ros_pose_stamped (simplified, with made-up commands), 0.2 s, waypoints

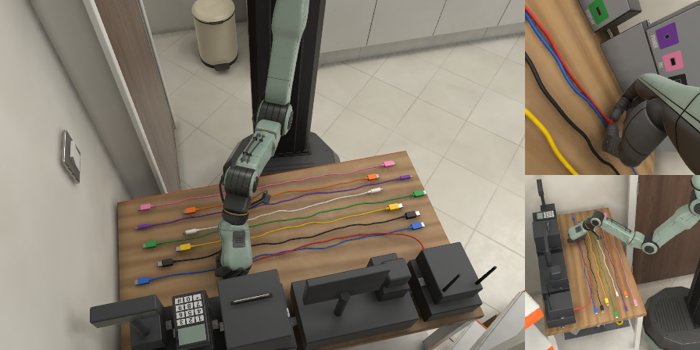R 718 -254 4, 8 -45 -89, 98 20 -1, 0, tips 22 42 129, 25 68 131, 8 52 82, -13 48 73. Base. Camera 1149 -178 1108, -55 4 -84, 9 100 -2
pose: {position: {x: 0.7175, y: -0.2537, z: 0.0037}, orientation: {x: 0.614, y: 0.754, z: -0.152, w: 0.177}}
gripper: {position: 0.0000}
thumb: {thumb_x: 0.0219, thumb_y: 0.0424, thumb_z: 0.1286}
index: {index_x: 0.0247, index_y: 0.0678, index_z: 0.1311}
middle: {middle_x: 0.0084, middle_y: 0.0515, middle_z: 0.0816}
ring: {ring_x: -0.0135, ring_y: 0.0483, ring_z: 0.0729}
base: {forward: 0.0000, left: 0.0000, turn_left: 0.000}

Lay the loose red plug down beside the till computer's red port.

pose: {position: {x: 0.7176, y: -0.2539, z: 0.0027}, orientation: {x: 0.614, y: 0.754, z: -0.153, w: 0.177}}
thumb: {thumb_x: 0.0238, thumb_y: 0.0523, thumb_z: 0.1244}
index: {index_x: 0.0264, index_y: 0.0586, index_z: 0.1262}
middle: {middle_x: 0.0083, middle_y: 0.0516, middle_z: 0.0783}
ring: {ring_x: -0.0135, ring_y: 0.0494, ring_z: 0.0702}
base: {forward: 0.0001, left: 0.0000, turn_left: 0.000}
